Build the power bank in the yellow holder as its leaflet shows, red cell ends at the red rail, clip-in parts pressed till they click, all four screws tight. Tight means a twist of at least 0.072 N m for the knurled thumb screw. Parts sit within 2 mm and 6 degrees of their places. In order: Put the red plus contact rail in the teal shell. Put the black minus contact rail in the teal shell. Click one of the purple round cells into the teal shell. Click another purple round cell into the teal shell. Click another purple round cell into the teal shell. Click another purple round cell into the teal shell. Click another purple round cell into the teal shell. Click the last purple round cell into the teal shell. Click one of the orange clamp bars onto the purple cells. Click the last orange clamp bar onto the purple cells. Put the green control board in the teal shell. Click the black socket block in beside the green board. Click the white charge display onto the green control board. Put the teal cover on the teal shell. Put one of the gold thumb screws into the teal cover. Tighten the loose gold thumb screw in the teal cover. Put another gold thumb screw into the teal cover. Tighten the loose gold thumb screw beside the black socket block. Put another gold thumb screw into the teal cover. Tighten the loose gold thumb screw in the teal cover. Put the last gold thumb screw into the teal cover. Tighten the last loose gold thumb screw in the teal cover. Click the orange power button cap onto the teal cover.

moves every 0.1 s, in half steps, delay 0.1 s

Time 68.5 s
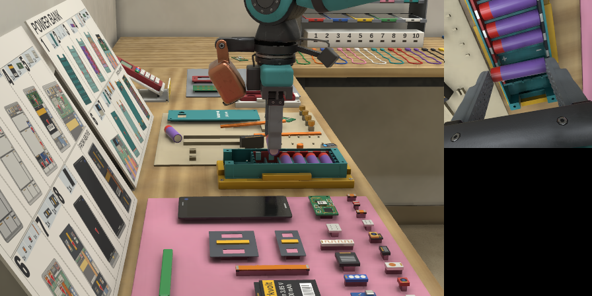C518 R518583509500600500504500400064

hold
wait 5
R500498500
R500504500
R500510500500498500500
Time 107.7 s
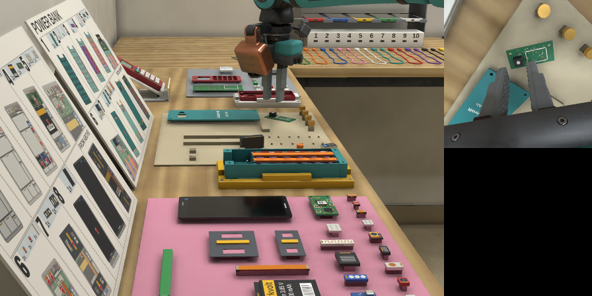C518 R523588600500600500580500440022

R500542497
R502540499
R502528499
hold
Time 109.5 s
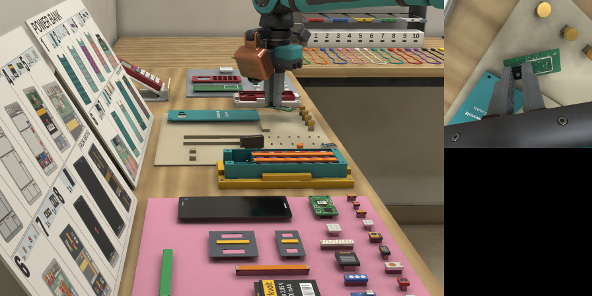C518 R523586599500600500579500439011

R485416425500520500500
R479436398500528500500
R476464376500534500500
R473484364500538500500
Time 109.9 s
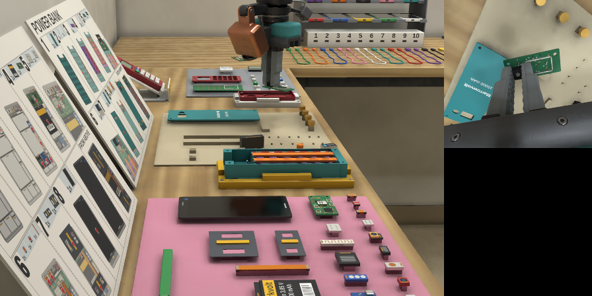C518 R520575586500600500570500429011

R469500357500540500500
R471506356500540500500
R470508355499540502500
R470508353499540502500
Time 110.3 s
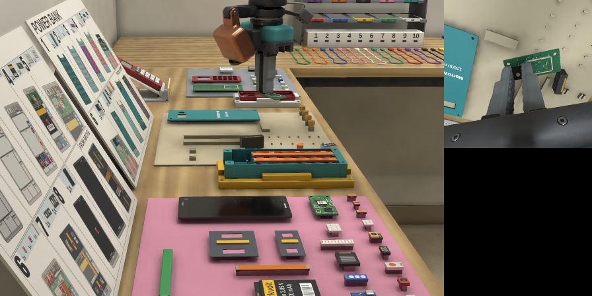C518 R515576562500600501552500414011

R470508353499542502500
R470506354500542500500
R470508353500542500500
R470508355500540500500
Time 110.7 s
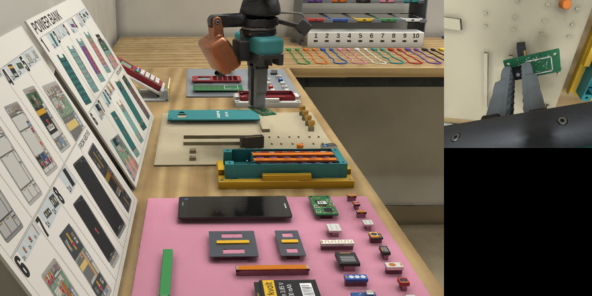C518 R510578540500600501532500405011

R471514358499540502500
R472520364498538501500
R476528381498534501500
R480532401498528500500
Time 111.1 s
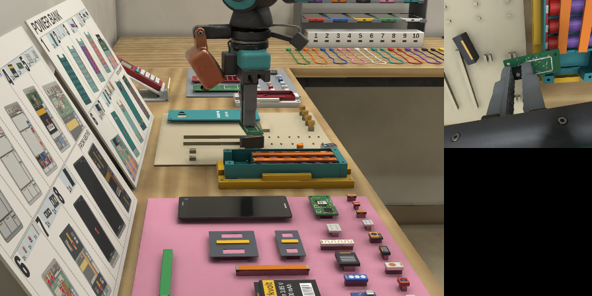C518 R506581522500600500514500401011

R486530425500520500500
R491524449500512500500
R496514472
R499506486500504500500
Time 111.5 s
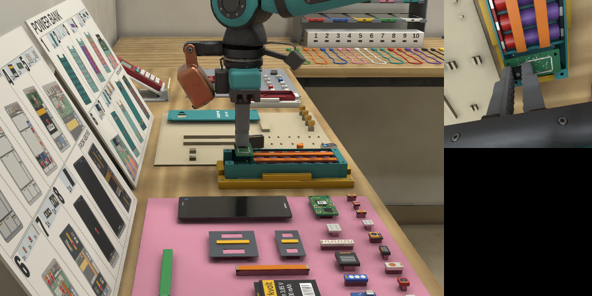C518 R504585513500600500505500400011

hold
R500498496
hold
hold
hold
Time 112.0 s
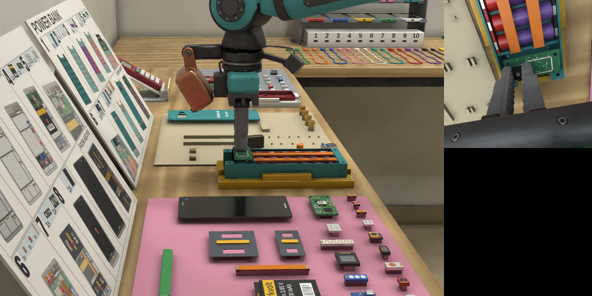C518 R504586512500600500504500400011

R504498500
R504498502
R504504502
R502508500
R502518498
R502526498
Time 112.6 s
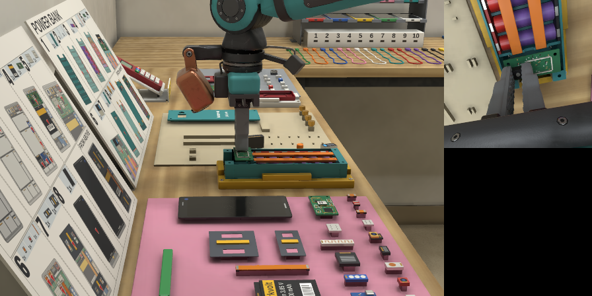C518 R504587513500600500504500400011

R502530498
R502528498
hold
R502508498
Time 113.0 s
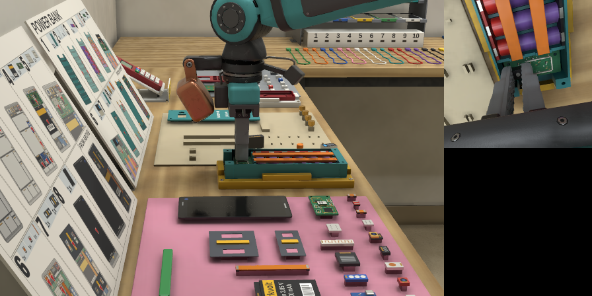C518 R504592513500600500504500400011

hold
hold
hold
R500498498500500502510
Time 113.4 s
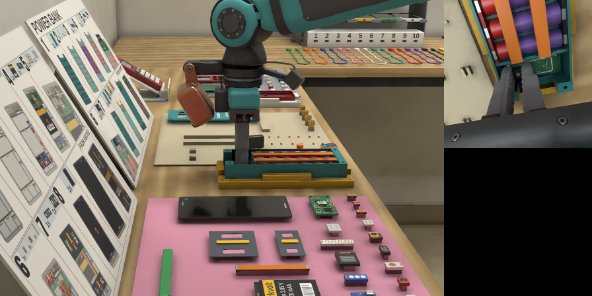C518 R504592513500600500504500400011

R500498498500500502504
hold
hold
hold
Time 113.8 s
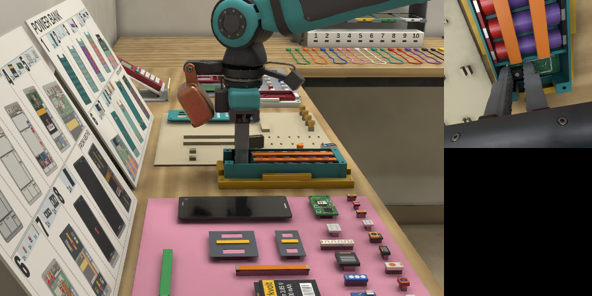C518 R504592513500600500504500400015

hold
R502486498
R502472500
R502446504500498500500
R504424510500496500500
R507412530500492500500
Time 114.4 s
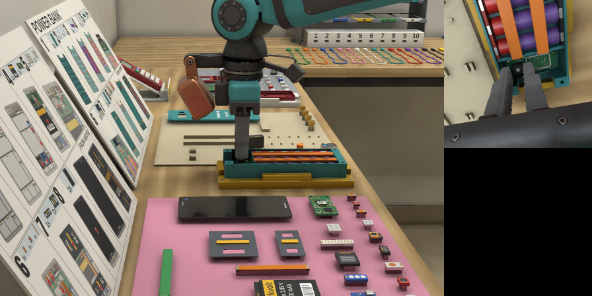C518 R504585514500600500505500400015

R511416555500488500509
R517446585500482500500
R520482610500478500500
R522516621500474500500
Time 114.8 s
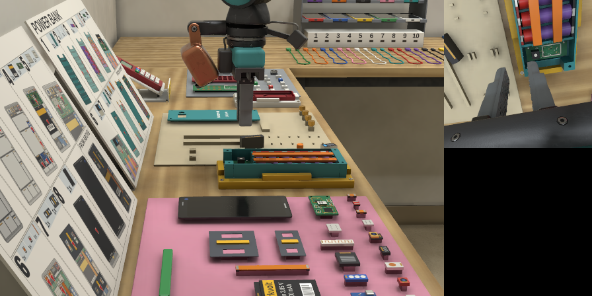C518 R506577524499600500513500401024

R521536620500474498500
R520544603502478498500
R516544585502482500500
R513536560502486500500
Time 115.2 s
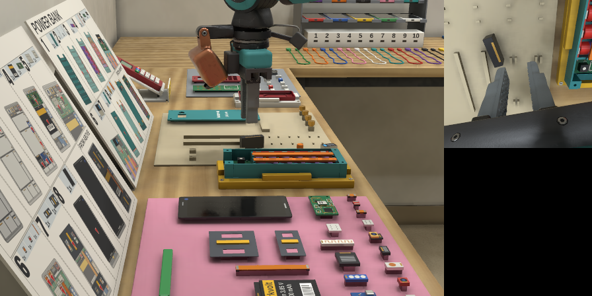C518 R509583541500600500525500403024

R510526540
R506516522
hold
hold
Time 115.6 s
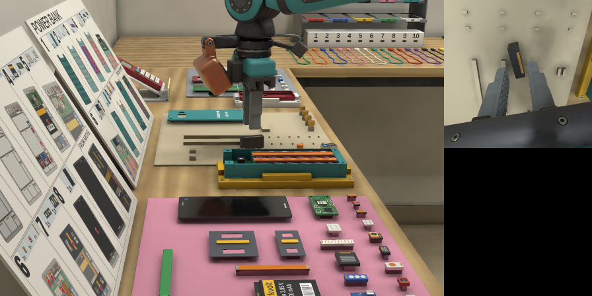C518 R510587546500600500529500404024

hold
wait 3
R503502497
R503508497
R503518497
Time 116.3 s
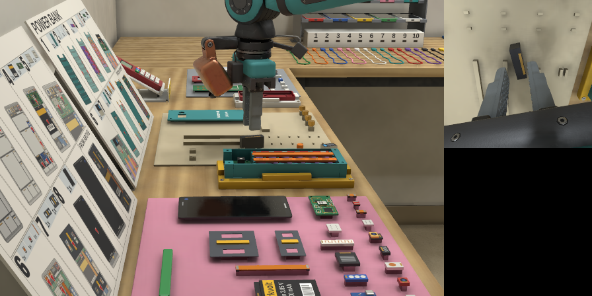C518 R510587547500600500529500404024

R503524497
R501528496
R501526496
R501518498
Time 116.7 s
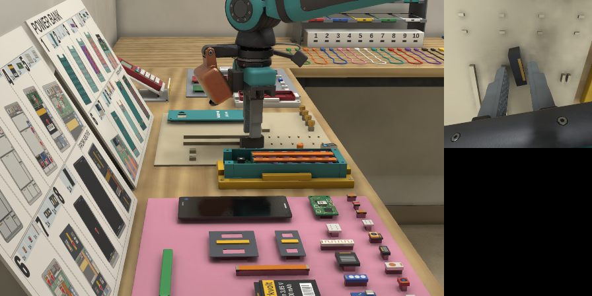C518 R510592546500600500529500404024

hold
hold
hold
R502498499500500500476
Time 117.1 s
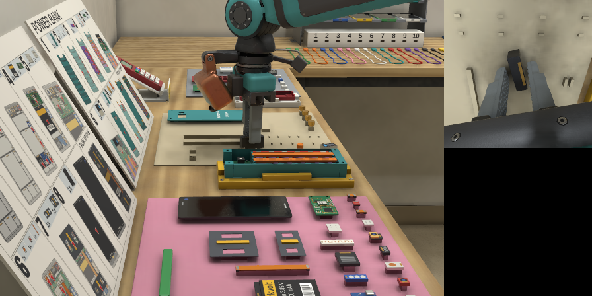C518 R510593546500600500529500404024

hold
hold
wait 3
R501484496
R501470496
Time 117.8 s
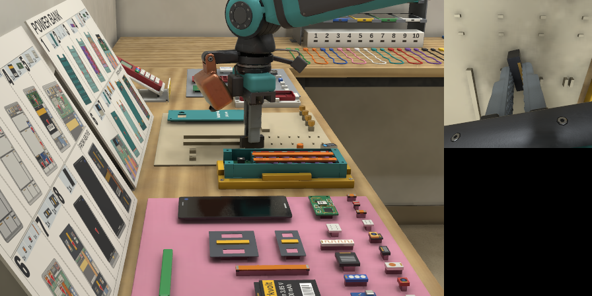C518 R510593546500600500529500404012

R500442494500496500500
R499420489500492500500
R495404475500476500500
R490402457500460500500
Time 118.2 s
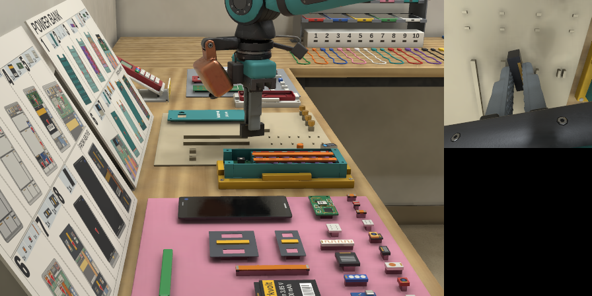C518 R510583545500600500533500405012

R481424432500434500500
R476450410500414500500
R472480396500400500500
R470500386500392500500
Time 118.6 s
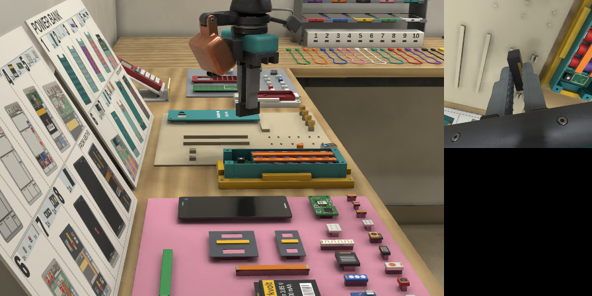C518 R506574534500600500566500425012

R469516384500390500500
R470528387500392500500
R472536398498402501500
R477538412498414501500
